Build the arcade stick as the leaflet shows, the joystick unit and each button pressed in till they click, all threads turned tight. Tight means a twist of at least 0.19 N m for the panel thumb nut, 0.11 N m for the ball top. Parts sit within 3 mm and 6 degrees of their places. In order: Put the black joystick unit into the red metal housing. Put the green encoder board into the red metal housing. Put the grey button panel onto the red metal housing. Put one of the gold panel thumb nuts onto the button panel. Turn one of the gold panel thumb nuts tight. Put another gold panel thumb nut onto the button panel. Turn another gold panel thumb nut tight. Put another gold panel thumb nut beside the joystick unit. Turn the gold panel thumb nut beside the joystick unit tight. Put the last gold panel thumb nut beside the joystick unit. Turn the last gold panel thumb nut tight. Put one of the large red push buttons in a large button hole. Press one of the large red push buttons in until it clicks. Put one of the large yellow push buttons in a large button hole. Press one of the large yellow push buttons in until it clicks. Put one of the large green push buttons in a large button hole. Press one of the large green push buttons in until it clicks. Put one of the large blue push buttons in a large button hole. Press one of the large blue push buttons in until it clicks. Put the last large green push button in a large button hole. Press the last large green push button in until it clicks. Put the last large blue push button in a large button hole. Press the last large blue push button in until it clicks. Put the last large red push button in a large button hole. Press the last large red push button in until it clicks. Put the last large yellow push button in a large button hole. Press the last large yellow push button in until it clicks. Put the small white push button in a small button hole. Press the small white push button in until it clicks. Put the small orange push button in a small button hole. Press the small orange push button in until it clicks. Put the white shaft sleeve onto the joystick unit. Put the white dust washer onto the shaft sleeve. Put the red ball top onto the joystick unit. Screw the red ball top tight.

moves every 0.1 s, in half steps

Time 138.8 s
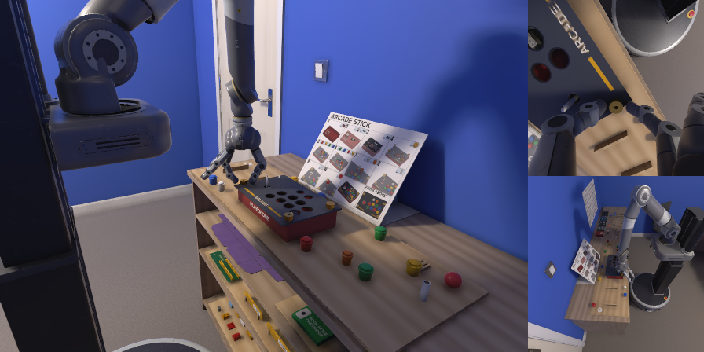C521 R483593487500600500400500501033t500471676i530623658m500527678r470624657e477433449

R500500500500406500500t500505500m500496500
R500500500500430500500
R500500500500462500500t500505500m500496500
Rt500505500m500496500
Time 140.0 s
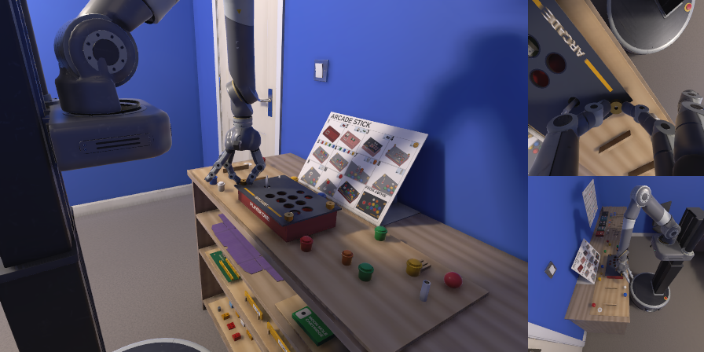C521 R483593487500600500404500530016t500479675i530610669m500519677r470614665e477433449

R500498500500614500500i500497502r500492505
R500500500500612500500r500492505
R500500500499612498500r500492505
R500498500499612498500r500492505
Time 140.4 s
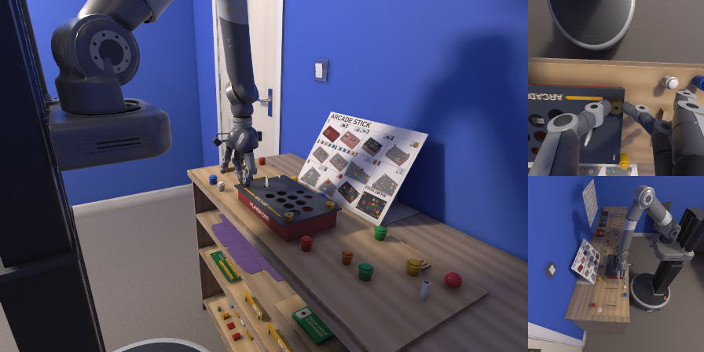C521 R483593487500600500462500592016t500480675i530606672m500519677r470605671e470432454

R500498500500612500500r500492504
R502500499500612500500r500493503
R502500499500612500500i500502499r500495502
R502500499500612500500r500496502
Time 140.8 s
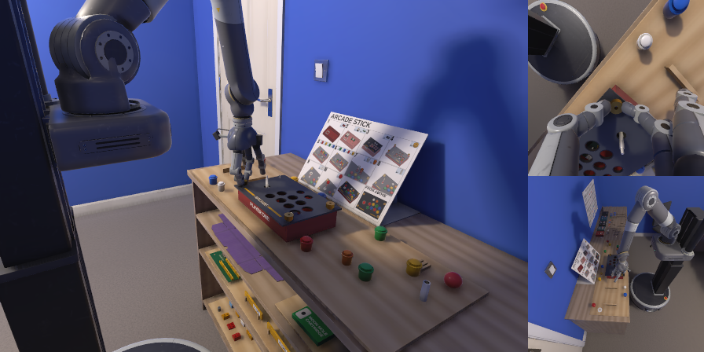C521 R483593487500600500546500589016t500480675i530606671m500519677r470597675e464431459

R502500499500608500500
R502500499500592500500
R503500498498572501500t500519493m500473488e471502518
R503500498498540501500t500506498m500490497r500501500
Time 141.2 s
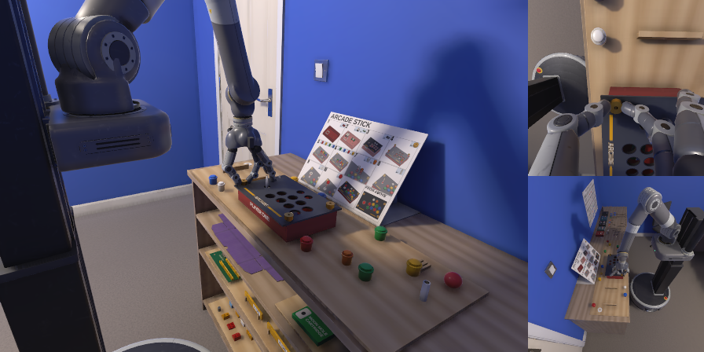C521 R483593487500600500590500543017t500479675i530608671m500519677r470594676e458432463

R502500496500514500500t500499500m500501500
R502500496t500498500m500502500
R501500497500496500500t500498500m500503500
R500500500500472500500t500497499m500504500
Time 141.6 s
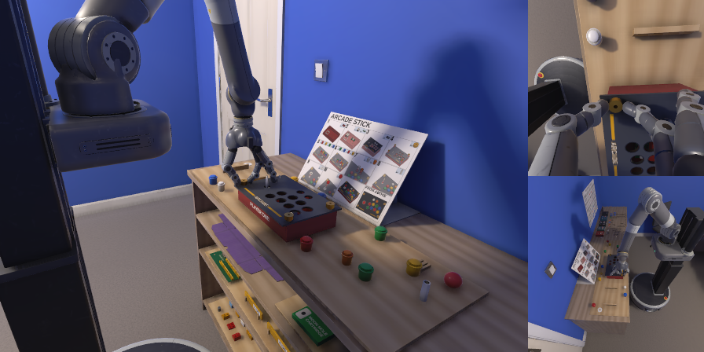C521 R484593487500600500590500543023t500476676i530608671m500522677r470596676e457432463

R498498501500446500500t500495499i500508494m500505500r500514492
R500498500500424500500t500495500i500512491r500521487
R499498498500408500500i500512490m500503501r500522486
R500498500500402500500i500509492r500515489
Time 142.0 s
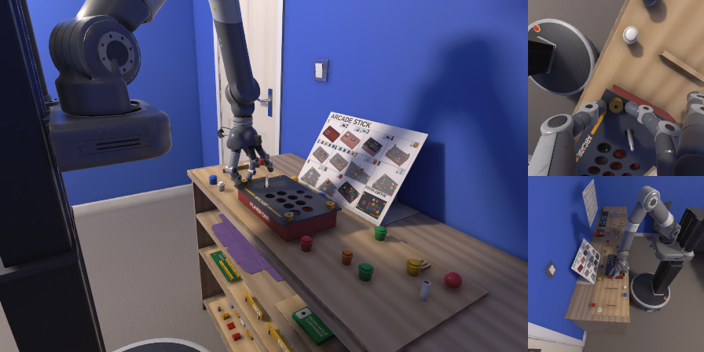C521 R484593487500600500549500587032t500471675i530619662m500527678r470617663e461431460

R500500500500402500500i500506494r500509493
R500500500500402500500i500505496r500505495
R500500500500402500500r500503497
R500500500500402500500
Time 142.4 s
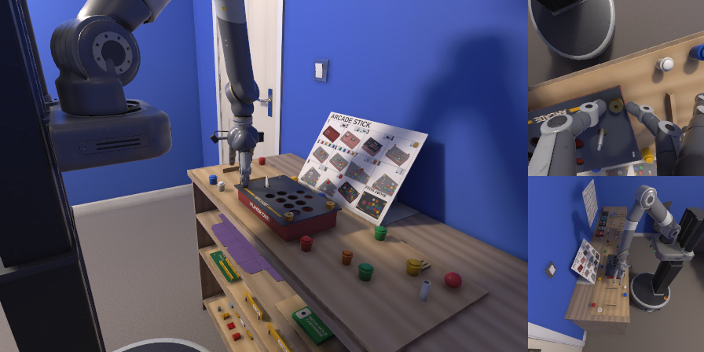C521 R484593487500600500474500597033t500471676i530625657m500527678r470624658e467431456

R499500498500402500500
R499502498500402500500
R500502500500406500500t500503500m500495499r500501500
R501502502500420500500t500504500m500494499
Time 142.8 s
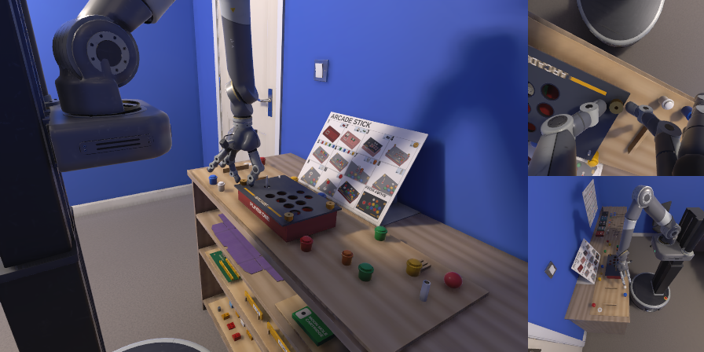C521 R483593487500600500416500554030t500472676i530625657m500525678r470625657e473432452

R500500500500438500500t500504500m500494500
R497500499500466500500t500504500m500496500
Rt500504500m500496500
R500500500500500500500t500504500m500501500
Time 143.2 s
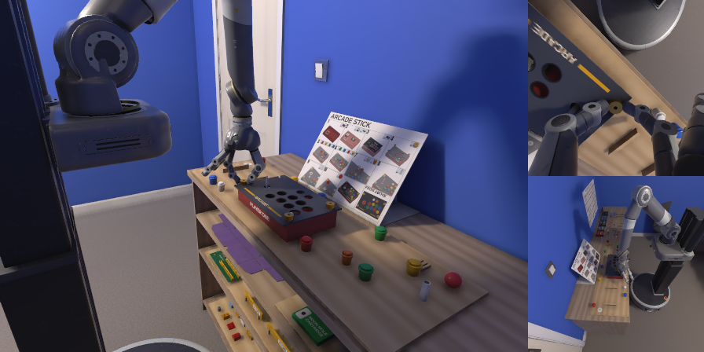C521 R483593487500600500406500534021t500476676i530625657m500521678r470625657e475433450

Rt500499500m500499500
Rt500508497i500497502m500485494r500497502
R500500500500514500500t500517493i500494505m500470487r500494505
R500500500500542500500t500524489i500493506m500463480r500493506
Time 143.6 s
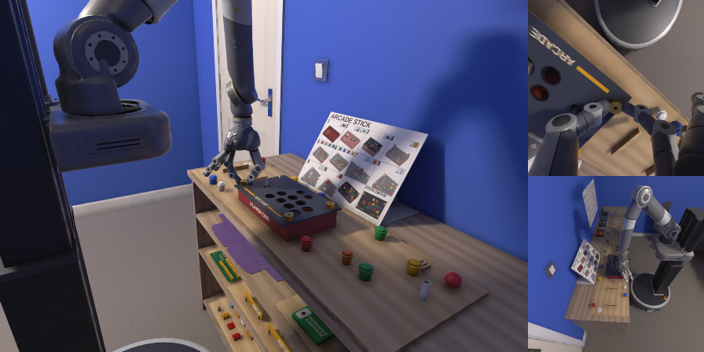C521 R483593487500600500409500542017t500478675i530621660m500518677r470621660e475433450

R502500499500570500500t500523490i500492506m500464482r500492506
R502500499500596500500t500523490i500492506r500492506
R502498499500610500500i500492506r500492506
R502498499500614500500i500492505m500464481r500492505
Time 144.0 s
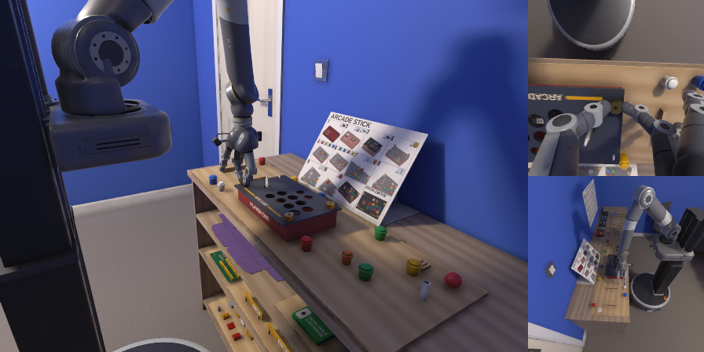C521 R483593487500600500462500593017t500479675i530611668m500519677r470611667e470432454

R502498499500606500500i500492505r500492505
R502498499500588500500i500492505r500492505
R502500499500560500500i500492505r500492505
R502500499499528498500
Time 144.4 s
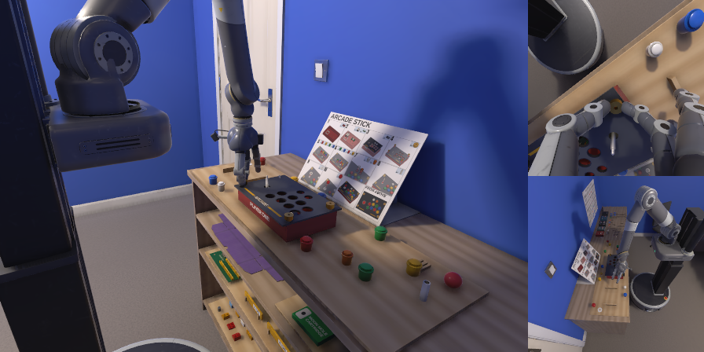C521 R483593487500600500518500598017t500479675i530601674m500519677r470601674e466431457

hold
hold
R502498499500510500500
R502498499500520500500
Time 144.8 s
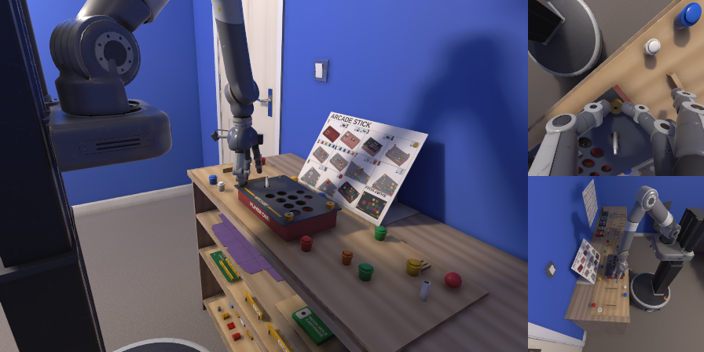C521 R483593487500600500523500597017t500479675i530599675m500519677r470599675e465431458

R502500499500524500500
R502500499500524500500
R502498499498516501500
hold
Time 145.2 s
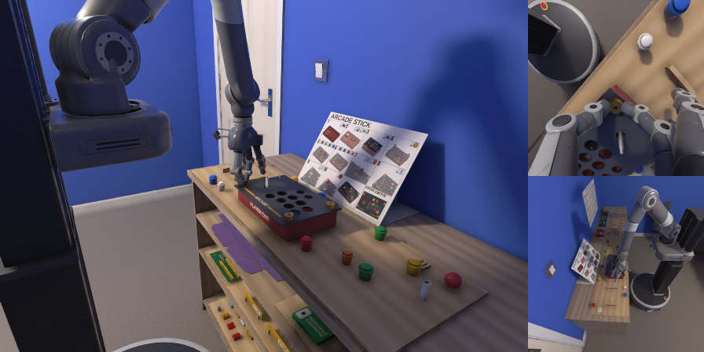C521 R483593487500600500535500594017t500478675i530599675m500519677r470599675e464431459

R502500499500502500500
hold
hold
Rt500517493m500472487
R500498500500500500500t500506498m500490497
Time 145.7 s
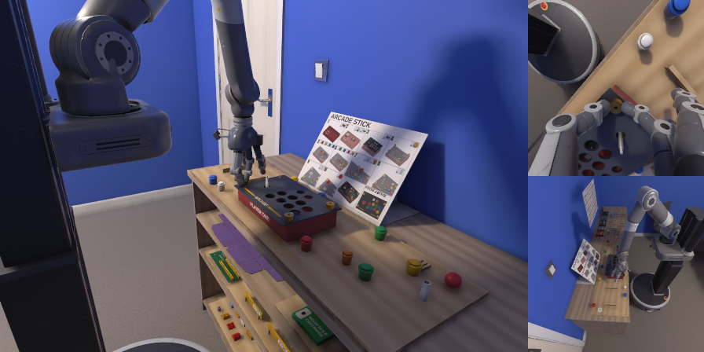C521 R483593487500600500535500594018t500478675i530599675m500519677r470599675e464431459

Rt500499500m500501500
Rt500498500m500502500
Rt500497500m500503500
R499500498t500496500m500503500
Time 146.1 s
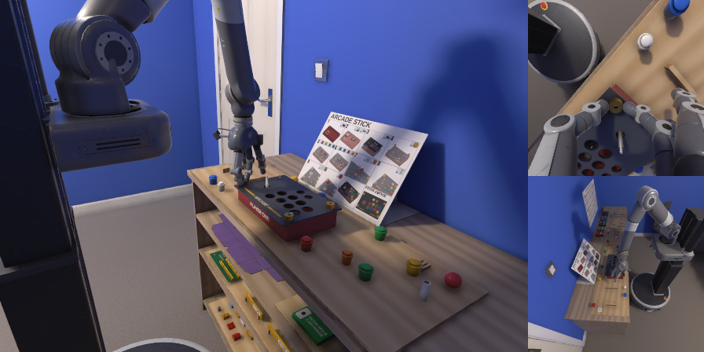C521 R484593487500600500535500594024t500475675i530599675m500522678r470599675e464431458

Rt500494500i500512493m500505500r500512493
R500500500t500496500i500519488r500519488
Ri500518487m500503500r500518487
R500498500i500513490r500513490
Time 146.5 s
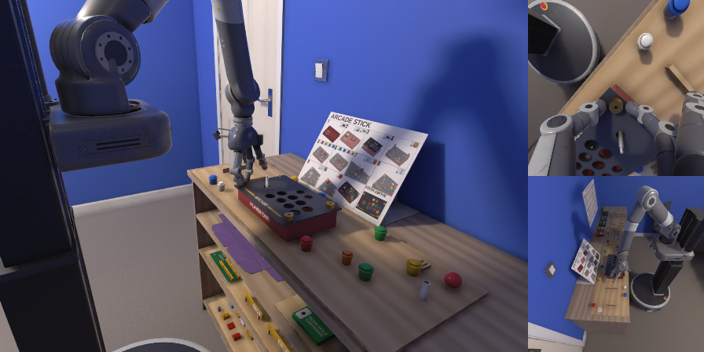C521 R484593487500600500535500594033t500471675i530617664m500527678r470617664e464431458

R500492500i500505496r500505496
R504482500500498500500i500508493m500499500r500508493
R518468506500494500500t500500501m500499500
R535456512500486500500m500499500
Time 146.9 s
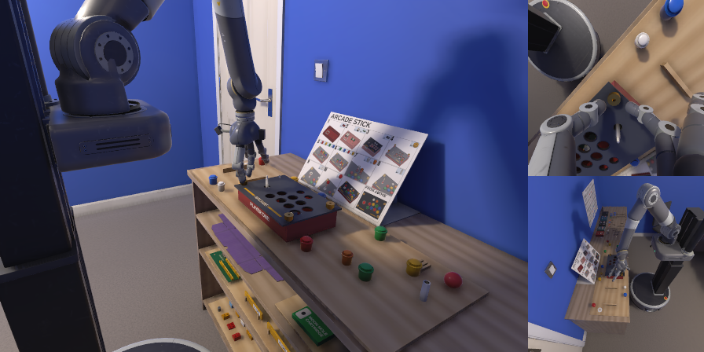C521 R486588488500600500532500595033t500470676i530623659m500526678r470623659e463429456

R556454520502478499500m500501500e511484472
R574458526502472499500m500501500e524494474
R585472528503466501500e540508478
R590488530503464501500e551524483
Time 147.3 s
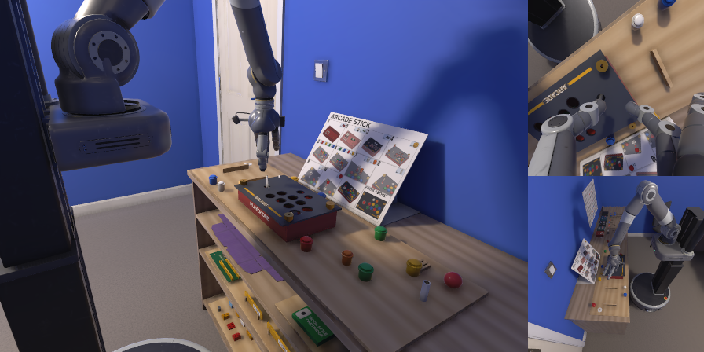C521 R503580494500600502509498600033t500471676i530623659m500527678r470623659e469427450

R593502530503464501500
R591512531502466499500
R586528530502468499500
R582542528504468500500
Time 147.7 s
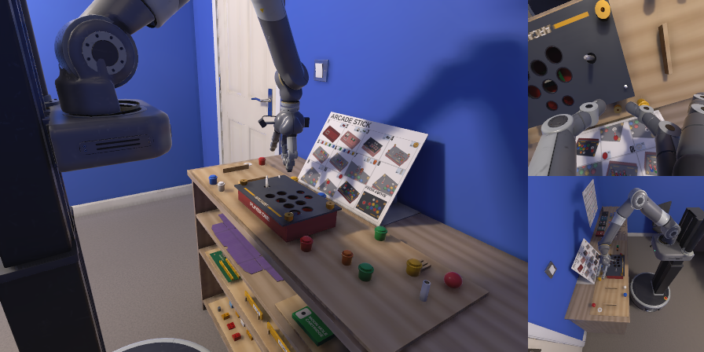C521 R522584500499600503482497598033t500471676i530623659m500527678r470623659e482437449

R577550526504470500500
R571548520504472500500
R551536518502480499500
R532524511502488499500
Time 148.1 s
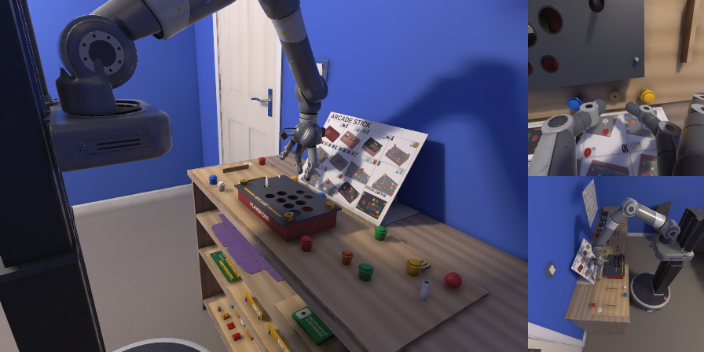C521 R536593505497600504464495593033t500471676i530623659m500527678r470623659e493452450

R513510506
hold
R501498502
R500500500
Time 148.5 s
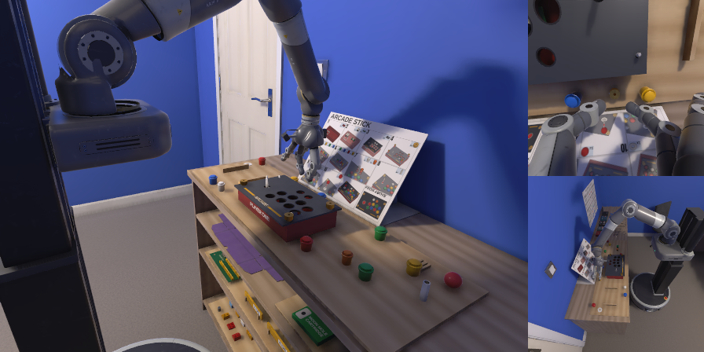C521 R537594505498600505463495593033t500471676i530623659m500527678r470623659e494454450

R500502500
R500508500
R498518501
R497534499
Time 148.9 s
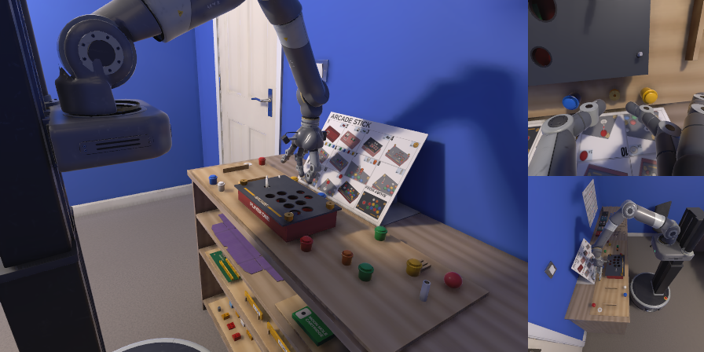C521 R537597505498600505463495593033t500471676i530623659m500527678r470623659e495455450

R497546499
R499546498
R500540500
R500526500
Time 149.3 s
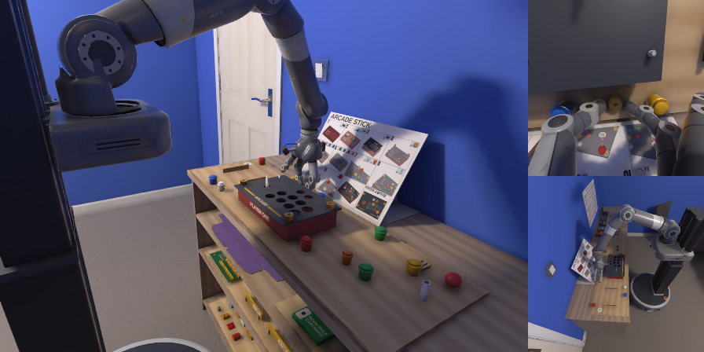C521 R537607505498600504463495593033t500471676i530623659m500527678r470623659e497462452

R498514501
R500506500
R499502498
hold
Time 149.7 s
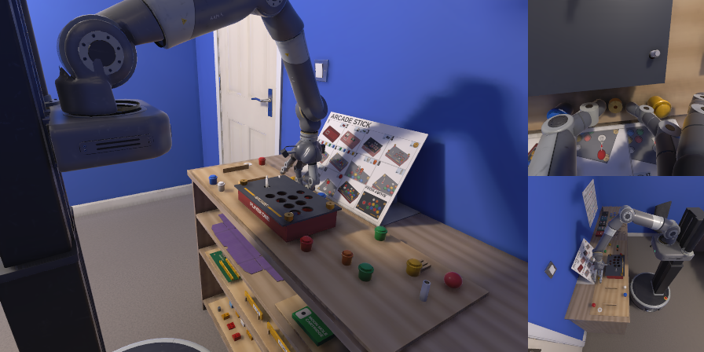C521 R536608505498600505463495593033t500471676i530623659m500527678r470623659e497463453

Rt500506500m500495500
R500500500
Rt500506500m500495500
Rt500506500m500495500
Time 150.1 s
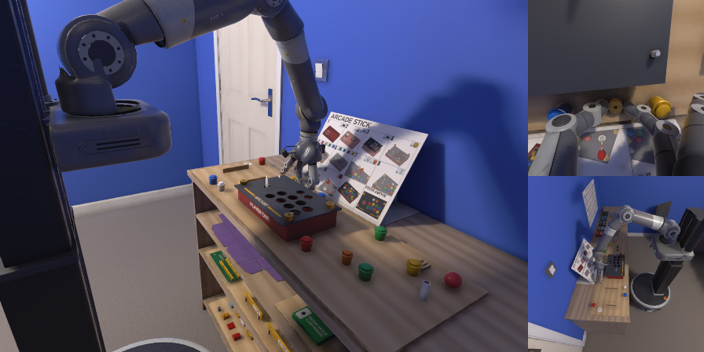C521 R537608505498600505463495593023t500476676i530623659m500522678r470623659e497463453

Rt500506500m500495500
Rt500501500m500499500
Rt500503498i500501499m500495498r500501499
Rt500506497i500498502m500491496r500498502
Rt500509496i500493505m500488495r500493506
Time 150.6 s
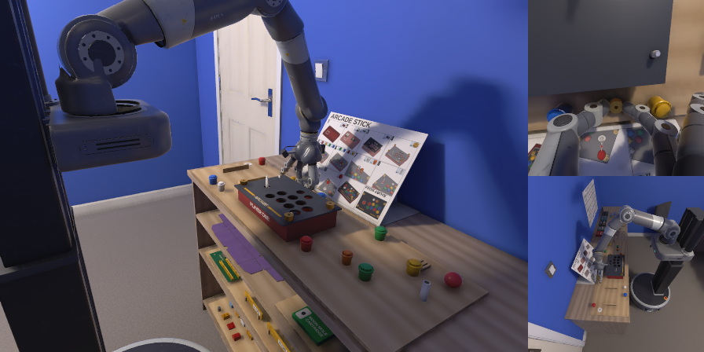C521 R536608505498600505463495593019t500478676i530621660m500520678r470621660e497463453

Rt500508497i500491507r500491507
Ri500491507r500491507
Ri500496503r500493505
Ri500498501r500493505
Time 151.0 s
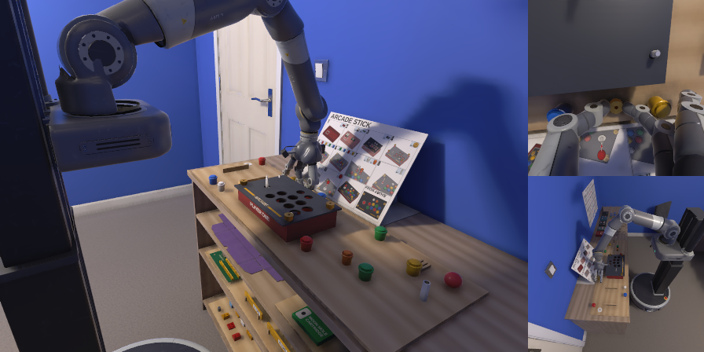C521 R537608505498600505463495593018t500479676i530610669m500520678r470611668e497463453

hold
hold
R498490501500496500500i500496502
R496478500500488500500i500495503
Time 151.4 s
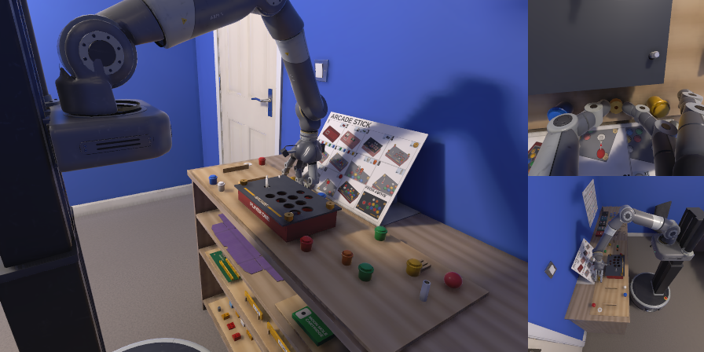C521 R536606505498600505461495592018t500479676i530606671m500520678r470607671e497463453

R486456499500470500500i500494503
R475438501500452500500i500495503
R468428501500434500500
R462428499500422500500i500496502
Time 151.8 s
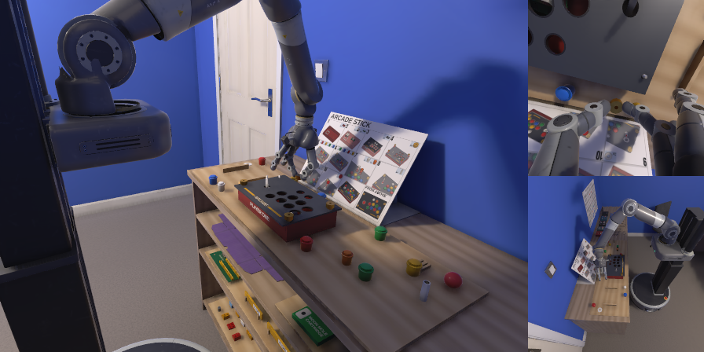C521 R530593506497600504427495568018t500479676i530601674m500520678r470607671e495453448

R459440501500418500500i500498501
R459458501498418501500
R460478503498418501500i500499500
R460492503498418501500
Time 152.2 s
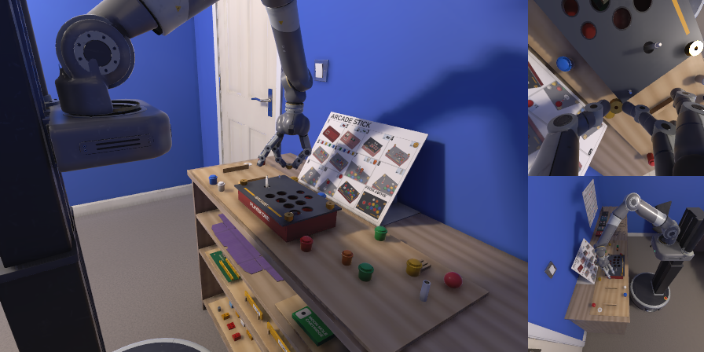C521 R521585506495600501401495511018t500479676i530598675m500520678r470607671e494446443

R461498500498422501500
R463500501501428502500i500497501
R472500500501446502500
R484500500500466500500
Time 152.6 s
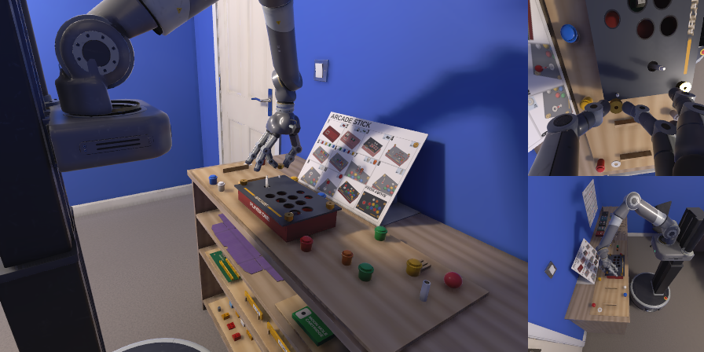C521 R514585506495600498407495464018t500479676i530595676m500520678r470607671e495446441

R491500501498484501500
R496500500
hold
hold
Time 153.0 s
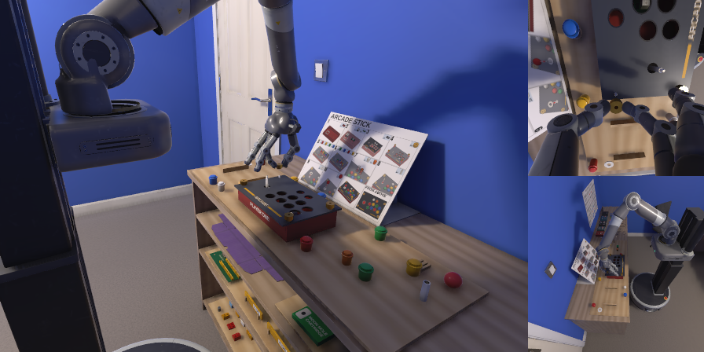C521 R514585506495600497409494460018t500479676i530595676m500520678r470607671e495446442

R501506497
R501512495
R503518493
R503524493
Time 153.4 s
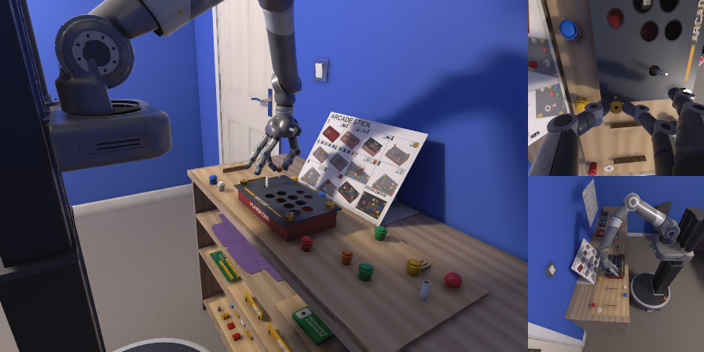C521 R514588505495600497408494460018t500479676i530595676m500520678r470607671e495448442

R501524495
R501520497501500497500
R499514498
R499508498
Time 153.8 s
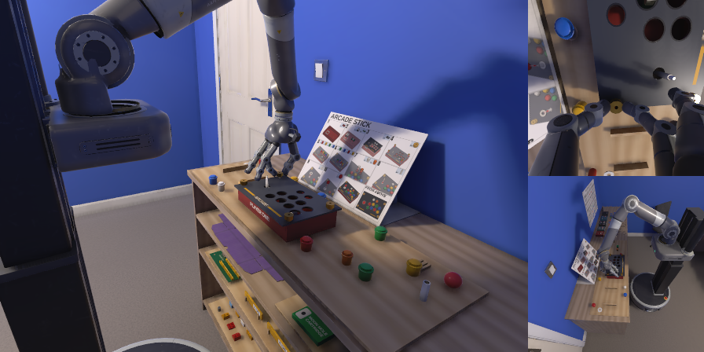C521 R514592504496600498408495460018t500479676i530595676m500520677r470607671e496450443

hold
hold
R502500499500526500500
R502500499500556500500
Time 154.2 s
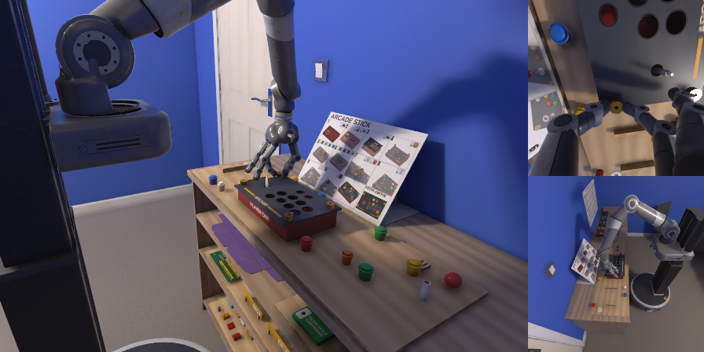C521 R514592504496600498404495473018t500479676i530595676m500520677r470607671e496450443

R502502499500580500500
R501502497500598500500
R501500497500606500500
R501500497500606500500e471482525
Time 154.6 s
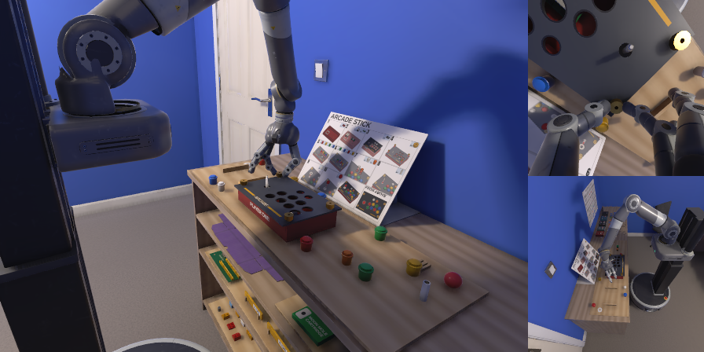C521 R514592504495600502411495546018t500479675i530595676m500520677r470607671e492447446

R499500498500606500500
R499500498500606500500
R499500498500606500500
R499500498500604500500
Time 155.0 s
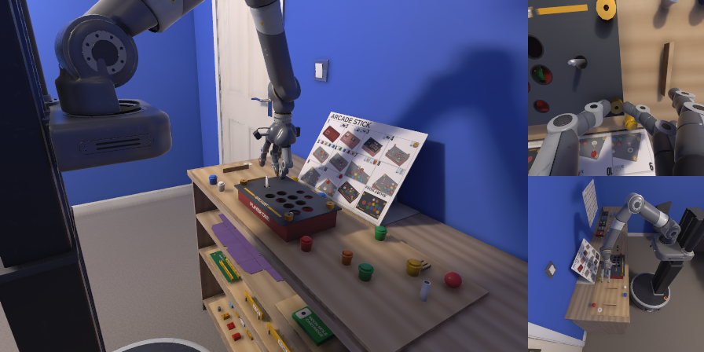C521 R514592504498600505473495596018t500479675i530595676m500521677r470607671e485443452

R500500500500604500500
R500500500500604500500
R499500498500604500500
R499500498500606500500
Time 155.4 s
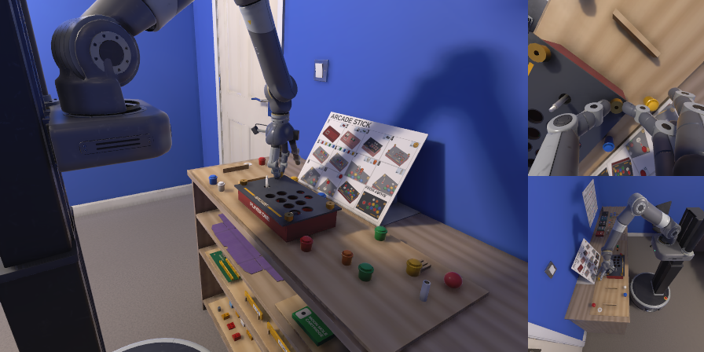C521 R514592504502600505551494586018t500479675i530595676m500521677r470607671e476441459

R500502500497606499500
R500500500497604499500
R500500500500604500500
R499502498500606500500
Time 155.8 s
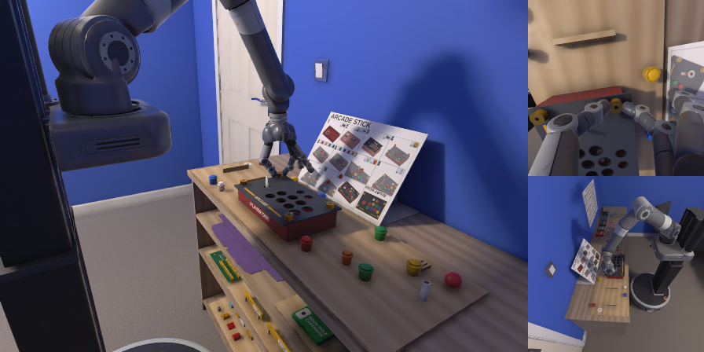C521 R514592504504600502598495521018t500479675i530595676m500520677r470607671e466443468

R499502498499606498500e445520547
R500500500499604498500
R502500499500604500500
R502502499500604500500
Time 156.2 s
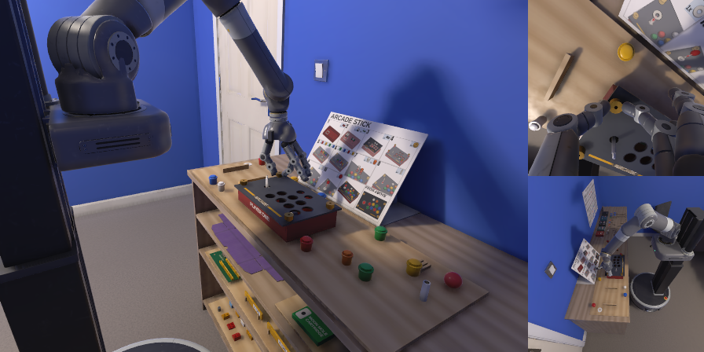C521 R514592504504600498582496443018t500478676i530595676m500520677r470607671e455447477

R501502497499604498500
R499500498499602498500
R500500500500586500500
R502502499498566501500t500506498m500492497
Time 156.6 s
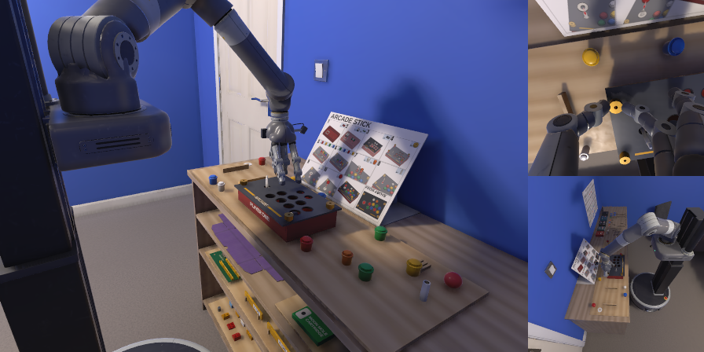C521 R514592504502600496525495403018t500478676i530595676m500519677r470607671e446453484

R501502497498538501500t500502499m500497499
R499500498500512500500t500499500m500501500
R499500498500502500500t500498500m500502500
R499502498500496500500t500497500m500503500
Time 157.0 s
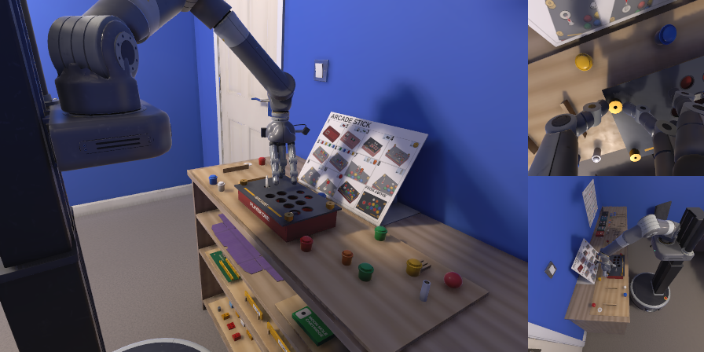C521 R514592504501600495514495401022t500476676i530595676m500521677r470607671e445455485

R500502500500472500500t500496500m500504500
R500500500500444500500t500494500i500514492m500505501r500508494
R502496499503418501500t500496500i500517491r500513490
R500498500503398501500i500517490r500513490
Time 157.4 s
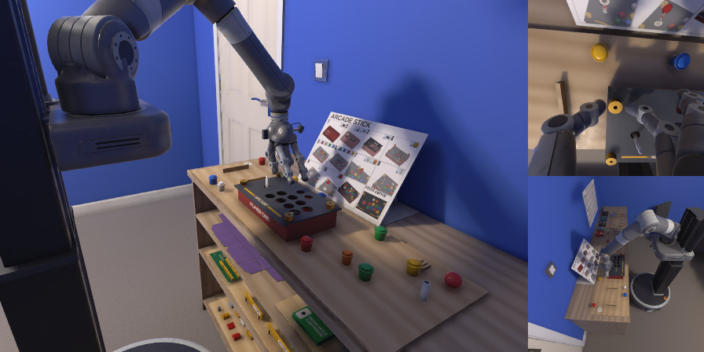C521 R514592504503600497559496419032t500471676i530609669m500526678r470616664e449451482

R500498500501392502500i500515490m500502500r500510492
R500498500501390502500i500513490r500506495
R500498500501390502500
R501498497501392502500i500505496r500502498
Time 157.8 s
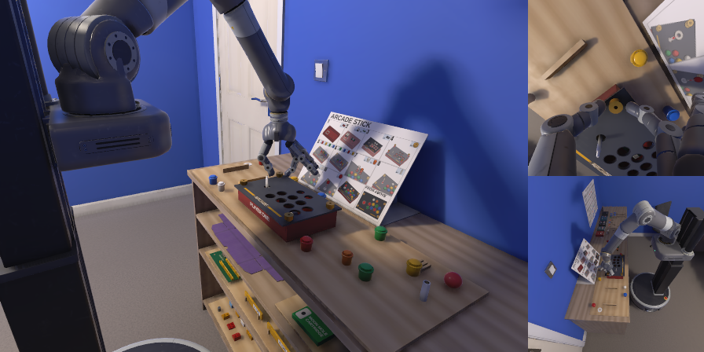C521 R514592504504600500600496492034t500470676i530623659m500527678r470624658e459445474

R499498498501392502500
R500498500499392503500i500501499
R503498501498392501500
R503500501500392500500
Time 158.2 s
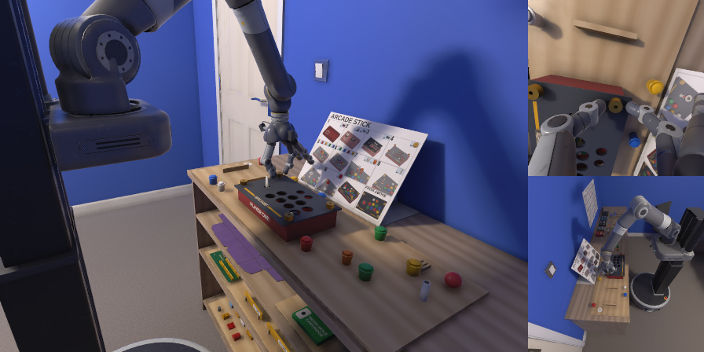C521 R514592504502600502572497569034t500470676i530624657m500527678r470624657e469442466

R500500500499392503500
R499500498499392503500e536502471
R500500500498392501500
R500500500500392500500
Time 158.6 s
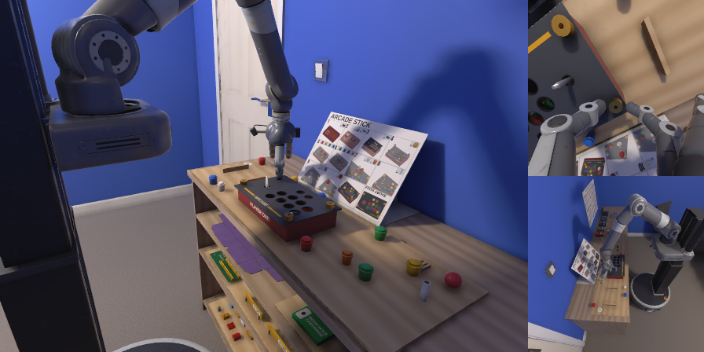C521 R514592505500600502496498600034t500470676i530624657m500527678r470625657e477442459

R500500500500392500500
R501502497498392501500
R500502500497392499500
R501500502500392500500
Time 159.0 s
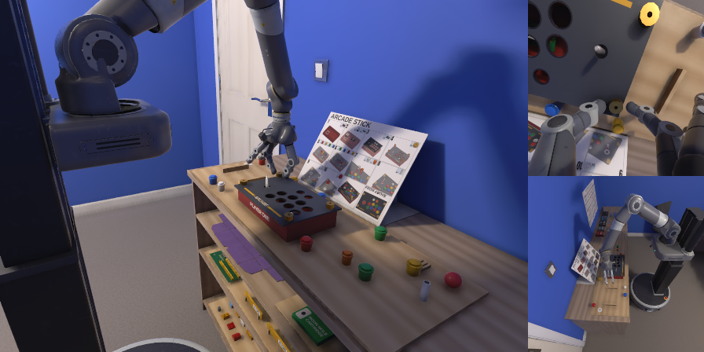C521 R514592504499600500423499564034t500470676i530624657m500527678r470625657e485444453

R500500500500392500500
R501500497502396499500t500504500m500496500
R500502500502412499500t500505500m500495500
R500500500499432498500t500505500
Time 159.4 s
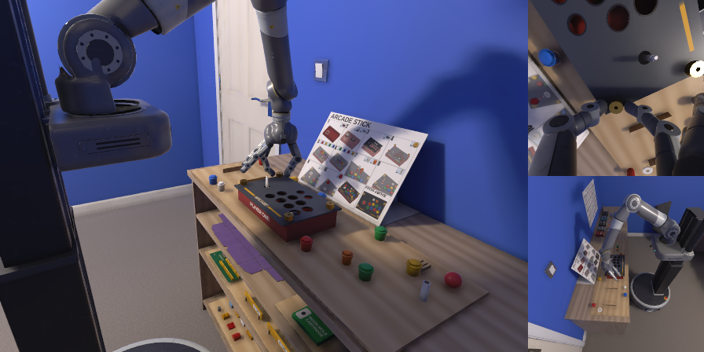C521 R514593504500600500400500496027t500474676i530624657m500524678r470625657e491446447

R500500500500462500500t500505500m500495500
Rt500505500m500495500
R500500500500500500500t500505500m500495500
R500500500t500501500m500498500
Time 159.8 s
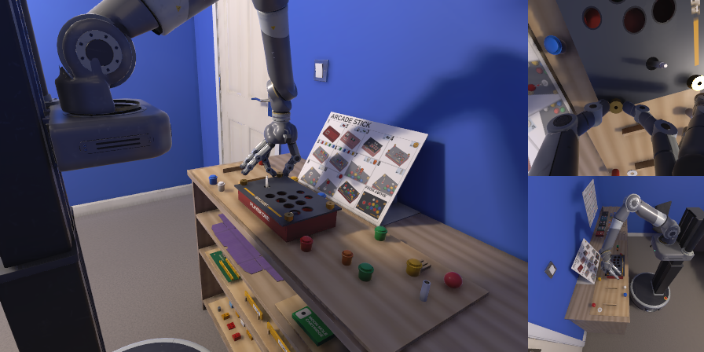C521 R514592504500600500401500484020t500477676i530625657m500521679r470625657e492447446

R500500500500506500500t500505498i500498502m500492497r500498502
R499500498500530500500t500513495i500493506m500480492r500494505
R500500500500556500500t500521490i500493506m500468484r500493506
R500500500500582500500t500524489i500492506m500464481r500492506
